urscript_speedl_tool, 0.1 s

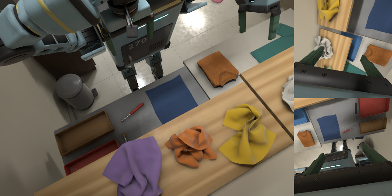R -70 430 349, 0 100 0, -88 0 -47, 110. L 346 514 442, 23 83 -51, -38 56 74, 110. Base. Camera 1045, -5 93 37, 100 6 0

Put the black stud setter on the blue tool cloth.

speedl(in_tool([0.000, 0.000, 0.000, 0.00, 0.00, 0.00]), a=5) # right
rq_move(0) # right
speedl(in_tool([-0.027, 0.055, -0.002, -0.17, -0.07, -0.03]), a=5) # left
rq_move(0) # left
set_base([0.000, 0.000, 0.00])
